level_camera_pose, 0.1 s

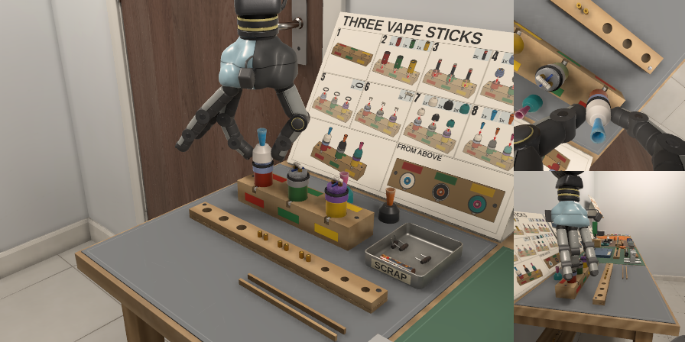R -4 345 849, 0 100 1, -97 0 24, 27, tips 0 -27 175, 30 120 161, 0 23 177, -30 118 163. Camera 448, -1 42 91, 100 3 0
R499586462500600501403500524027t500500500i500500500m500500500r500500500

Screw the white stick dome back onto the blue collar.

R499586462500600501421500561012t500508498i500492506m500489497r500493506
